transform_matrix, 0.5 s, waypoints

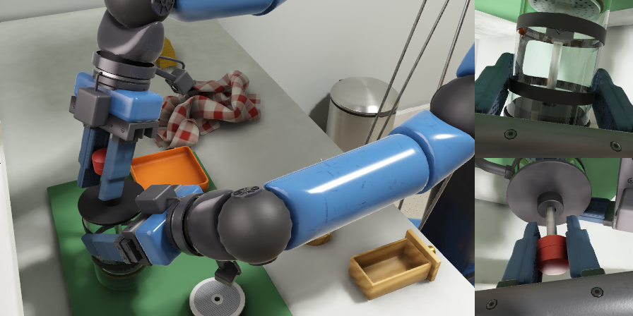R 708 128 175, 37 21 -91, -51 86 -1, 27. L 695 127 101, 51 -73 -45, 82 57 0, 80. Base. Camera 746 624 579, -31 -72 -62, -92 39 1
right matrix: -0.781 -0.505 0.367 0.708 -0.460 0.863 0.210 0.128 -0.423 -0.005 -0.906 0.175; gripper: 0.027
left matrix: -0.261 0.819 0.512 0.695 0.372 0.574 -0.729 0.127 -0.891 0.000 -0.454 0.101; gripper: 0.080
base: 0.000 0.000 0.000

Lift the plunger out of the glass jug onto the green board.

right matrix: -0.781 -0.505 0.367 0.707 -0.460 0.863 0.210 0.129 -0.422 -0.005 -0.906 0.302; gripper: 0.019
left matrix: -0.260 0.819 0.512 0.695 0.373 0.574 -0.729 0.127 -0.891 0.001 -0.455 0.101; gripper: 0.071
